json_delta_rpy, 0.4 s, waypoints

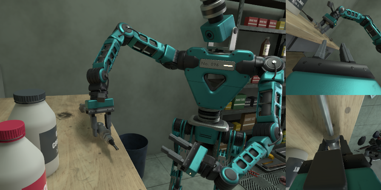R 534 -342 36, 16 21 -96, -79 61 0, 41. L 482 -98 31, -6 -95 30, -83 21 51, 44. Camera 1074 44 377, -88 -37 -28, -40 91 6

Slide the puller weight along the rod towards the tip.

{"right": {"position": {"x": 24.7, "y": -19.3, "z": -10.6}, "rotation": {"roll": -2.1, "pitch": 1.4, "yaw": -5.6}, "grip": 0.01}, "left": {"position": {"x": -0.7, "y": 0.4, "z": 0.5}, "rotation": {"roll": -0.2, "pitch": 0.1, "yaw": -0.1}}}
